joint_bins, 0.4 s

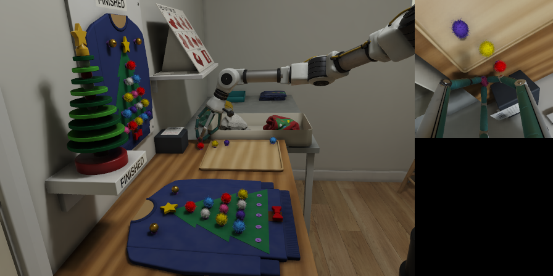R joints 51 53 -40 55 -114 62 141, 723 -512 852, 45 0 -89, 77 50 39, 17, tips 0 -13 199, 13 8 199, -13 8 199. Torso joints 386. Base. Camera 466 717 1281, 17 -93 -32, -98 -16 -6

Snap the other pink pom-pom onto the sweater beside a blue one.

121 141 127 178 138 142 131 2 128 128 128 128 128 128 128 128 128 128 128 128 128
